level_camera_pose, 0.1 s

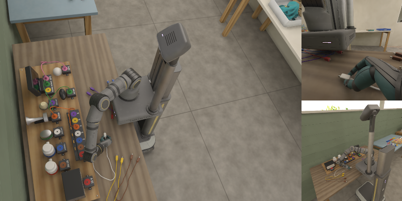R -21 1544 547, -14 68 72, 98 2 18, 4, tips 13 26 104, 13 48 105, 6 37 60. Base. Camera 1556, 15 87 47, 98 -17 0
R495886387486568572598502518004t500500500i500500500m500500500 B500500500

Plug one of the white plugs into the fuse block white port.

R495884387486568572598502518000t502517494i503485493m500500497
